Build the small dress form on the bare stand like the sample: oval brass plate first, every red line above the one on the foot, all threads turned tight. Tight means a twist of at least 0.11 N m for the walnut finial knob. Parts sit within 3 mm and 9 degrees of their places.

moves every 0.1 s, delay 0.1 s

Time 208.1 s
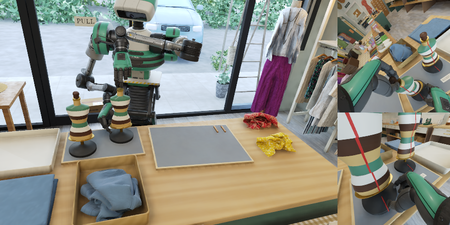C528 R445661500551578464442500418023t514520624i515573626m506543574r490541566l479539559e378642600 L453600495500600500481500598010t516466624i523445625m505438625r490457556l478458551e532565529

hold
L500502500
Rt494492501 L500504500
L500506500
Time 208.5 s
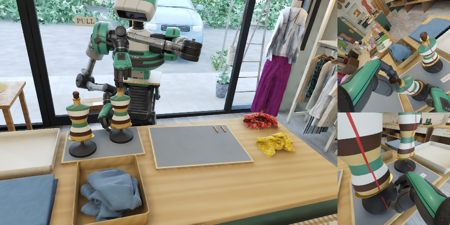C528 R445661500551578464442500418023t514520624i515573626m506543574r491541566l479539559e378642601 L453600495500600500481500598010t515466624i523445625m505438625r490457556l478458551e532565529

L500500500
Rt494492500
Lt499486495i500501500m500511495
Rt495492500
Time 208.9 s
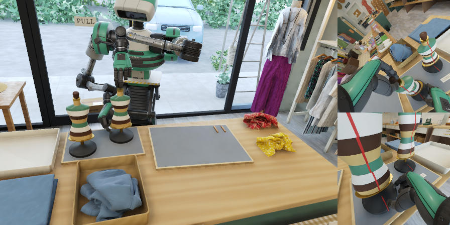C528 R445661500551578464442500418022t514521624i515573626m506543574r491541566l479539559e378642601 L453600495500600500481500598010t515466624i523446625m505438625r490457556l478458551e532565529

hold
hold
hold
Rt495493501
L501501500
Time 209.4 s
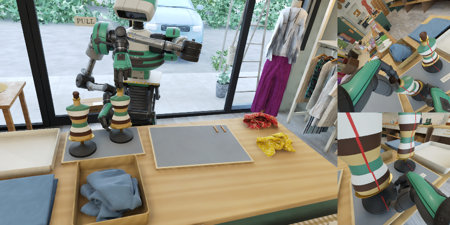C528 R445661500551578464442500418022t515521624i515573626m506543574r490541566l479539559e378642601 L453600495500600500481500598010t515466624i524445625m505437625r490457556l478458551e532565529

hold
Rt495493500 L501502499
hold
hold
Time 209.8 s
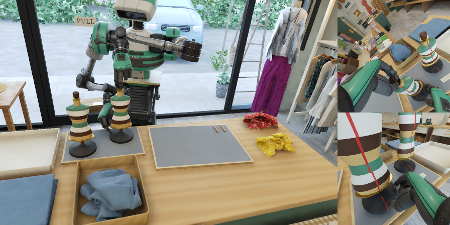C528 R445661500551578464443500418022t515521625i515573626m506543574r490541566l479539559e378642601 L453601495500600500481500598010t515466624i524445625m505437625r490457556l478458551e532565529

Rt495493500
hold
L501501500
hold
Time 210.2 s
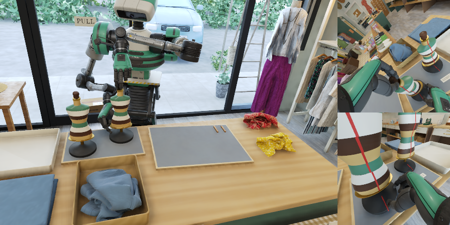C528 R445661500551578464443500418022t515521624i515573626m506543574r490541566l479539559e378642601 L453601495500600500481500598010t515466624i524445625m505437625r490457556l478458551e532565529

L500502500
hold
Rt495494501 L501501500
L501501500
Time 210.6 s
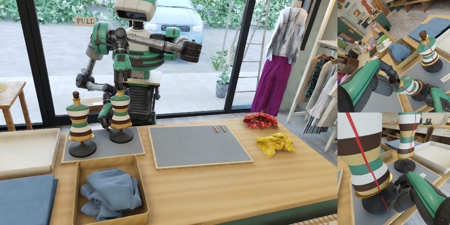C528 R445661500551578464443500418022t515521624i515573626m506543574r490541566l479539559e378642601 L453601495501600500481500598010t515466624i524445625m505437625r490457556l478458551e532566529

hold
L501502500
hold
Rt496494500 L501501500
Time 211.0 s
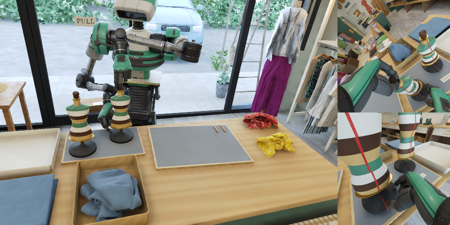C528 R445661500551578464443500418022t515521625i515573626m506543574r491541566l479539559e378642601 L453602495501600500481500598009t515466624i524445625m506437624r490457556l478458551e532566529

L501502500
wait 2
L500501499
hold
Rt495495500
hold
L501500499
Rt495495500
L500499499
L500498500
Rt495495500 L501498500
L501499500
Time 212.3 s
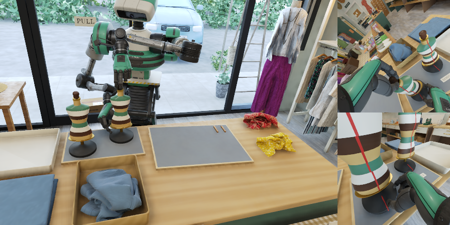C528 R445661500551578464443500418022t515521624i515573626m506543574r490541566l479539559e378642601 L453602495501600500481500598009t515466624i524445625m506437624r490457556l478458551e532566529

L501500500
L501501500
L501502500
L500503500
Rt496496500i500499499
L501503500
L502501501
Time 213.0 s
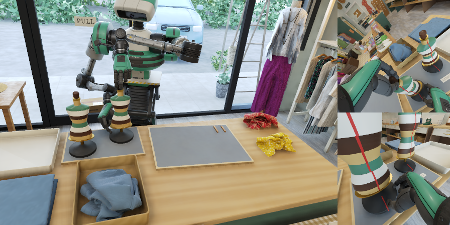C528 R445662501551578464443500418022t515521624i515573625m506543574r491541566l479539559e378642601 L453602495500600500481500598009t515466624i524445625m506437624r490457556l478458551e532566529

L500501500
Rt495497501
R501505501i500501501
hold
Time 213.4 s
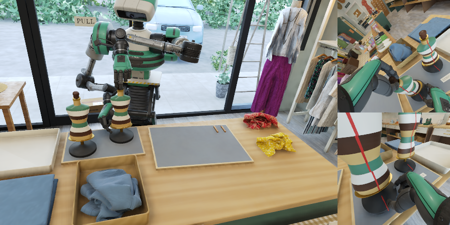C528 R445662501551578464443500418021t515521624i515572625m506543574r490541566l479539559e378642601 L453602495501600500481500598009t515465624i524445625m505437624r490457556l478458551e532566529

hold
R501506500 L500501499
L501500499
hold
Rt495496500
hold
L501501500
L500502500
L501502499
Ri499499499
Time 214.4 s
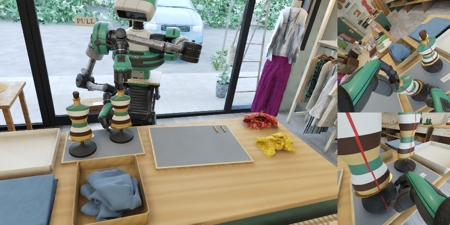C528 R445662501551578464443500418022t515521624i515573626m506543574r490541566l479539559e378642601 L453602495500600500481500598009t515465624i524445625m506437624r490457556l478458551e532566529

L501502499
hold
Rt494497500
hold
L501501498
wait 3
L500500498t497487495m500512495
hold
hold
L501501498
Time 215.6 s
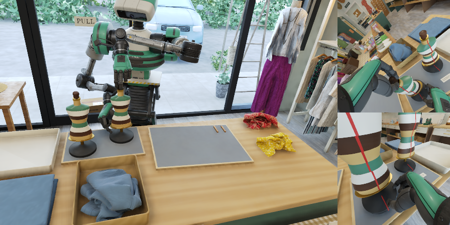C528 R445662501551578464443500418021t515522624i515572625m506543574r491541566l479539559e378642601 L453602494501600500481500598010t515466624i523446625m506438624r490457556l478458551e532566529

hold
L500502499
hold
L501502499
L501501498
Rt493496500 L499500499
hold
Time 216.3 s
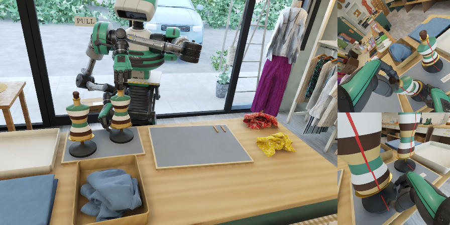C528 R445662501551578464443500418021t515522624i515572625m506543574r490541566l479539559e378642601 L453602494500600500481500598010t515467624i524446625m506438624r490457556l478458551e532566529

hold
L500501500t500485496m500511496
Ri500500501
L500502499
L499502499
L498501500
Ri500501500 L498500500
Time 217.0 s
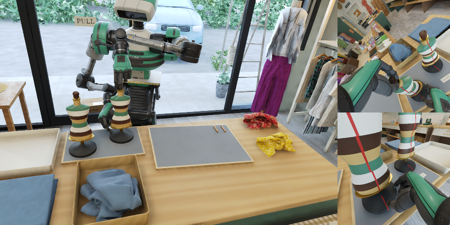C528 R445661501551578464442500418021t515522624i515572626m506543574r490541566l479539559e378642601 L453602494500600500481500598010t514466624i524445625m506438624r490457556l478458551e532566529

L500501499
hold
R501505500t494496501
Ri500501500 L500502499
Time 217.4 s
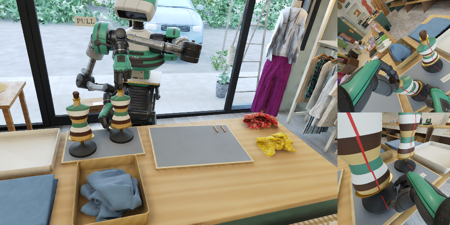C528 R445661501551578464442500418021t515522624i515572626m506543574r490541566l479539559e378642601 L453602494500600500481500598010t514466624i524445625m506437625r490457556l478458551e532566529

R500506500 L500503499
R500506500t495496500 L499502500
Ri500499500 L498501501
L499501502
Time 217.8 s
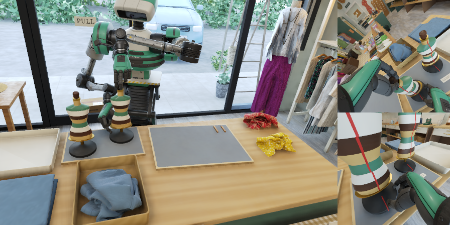C528 R445661501551578464443500418021t515522625i515573626m506543574r490541566l479539559e378642601 L453602494500600500481500598010t514466624i524445625m506437625r490457556l478458551e532566529

Rt495496500 L499500502
L499499501
Rt496497500 L500499500
L500500499
L500501500
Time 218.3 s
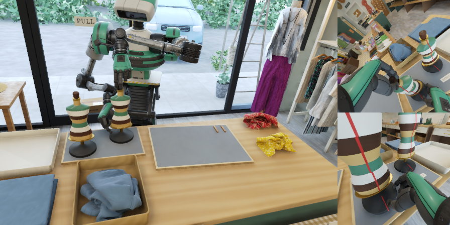C528 R445661500551578465443500418022t515521624i515572626m506543574r490541566l479539559e378642601 L453602495501600500481500598010t514465624i524445625m506437625r490457556l478458551e532566529

L500502500t501487495m499513494
hold
L500503499
hold
hold
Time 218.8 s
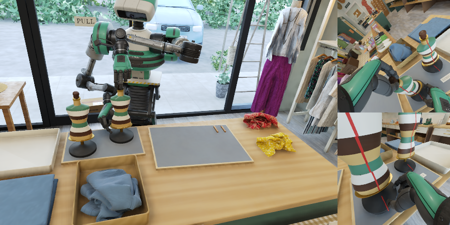C528 R445661501551578464443500418022t515521624i515572626m506543574r490541566l479539559e378642601 L453602495500600500481500598009t515465624i524445625m505437624r490457556l478458551e532566529

Rt496497500
R501505500
L500501499
hold
